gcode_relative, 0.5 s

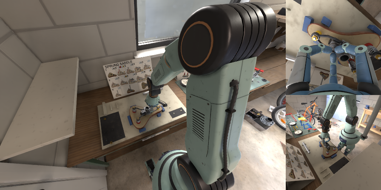R 367 -17 105, 0 0 -100, 0 100 0, 10, tips 0 -13 132, 11 6 133, -11 6 133. Base. Head -22 51. Camera 43 182 709, 59 -23 -77, -37 -93 0

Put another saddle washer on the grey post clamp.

G91 G1 X-0.6 Y0.0 Z-12.7 A0.0 B0.0 C0.0 S0.0
